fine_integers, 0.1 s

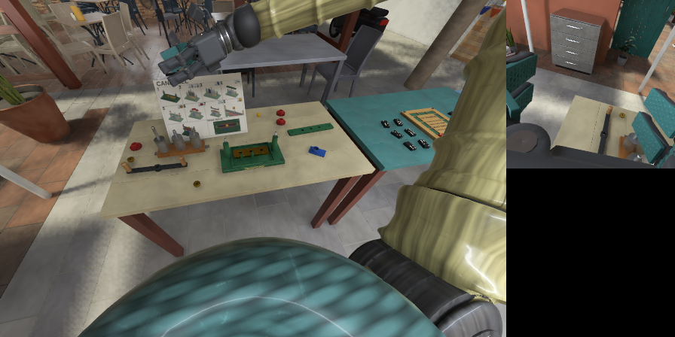R 636 49 458, -7 95 -29, 99 4 -12, 112. Base. Head -17 51. Camera 123 -23 639, 60 -18 -78, -29 -96 0
63560,4919,45762,-14314,-13623,-9250,11191,0,0,0,-2964,8886

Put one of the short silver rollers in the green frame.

64200,5489,45480,-14423,-13483,-9493,11194,1,0,4,-2962,8886
